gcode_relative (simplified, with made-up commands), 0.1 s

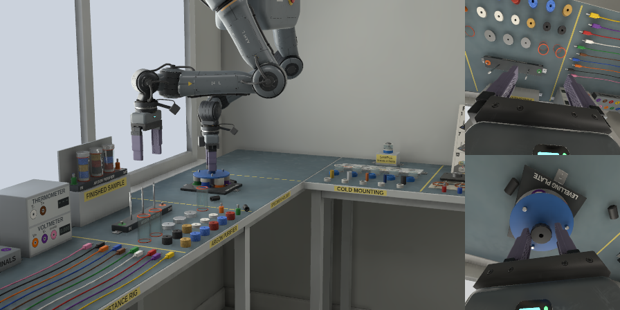R 286 -239 85, -1 -1 -100, -56 83 0, 49. L 200 350 247, 0 0 -100, 0 100 0, 94. Base. Camera -930 2206 662, 41 -89 -19, -91 -42 -1

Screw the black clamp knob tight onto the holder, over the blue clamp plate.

T1 G91 G1 X0.0 Y0.0 Z0.0 A0.0 B0.0 C0.0 S8.9
